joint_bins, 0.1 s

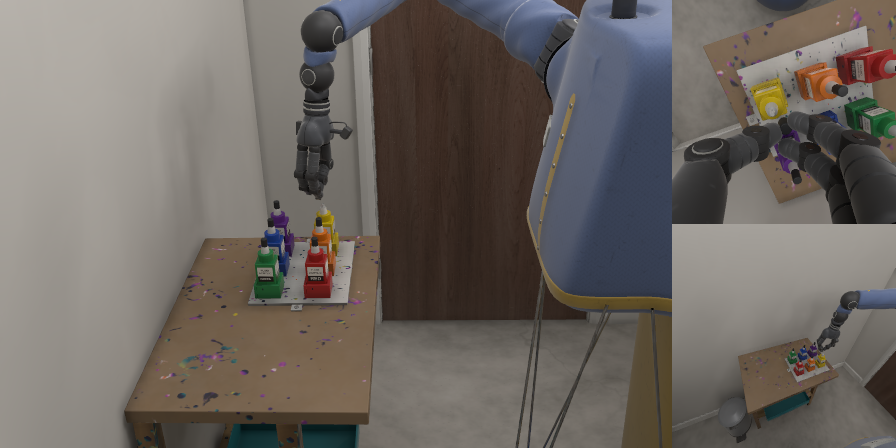R joints 115 60 -116 126 -73 7 86, 626 -326 179, 7 11 -99, 37 92 13, 0, tips 0 -13 177, 15 13 179, -15 4 175. Torso joints 722. Base. Camera 413 1325 946, 9 -88 -46, -100 -7 -6

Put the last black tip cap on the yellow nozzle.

127 129 128 129 128 127 127 0 128 128 128 128 128 128 128 128 128 128 128 128 128
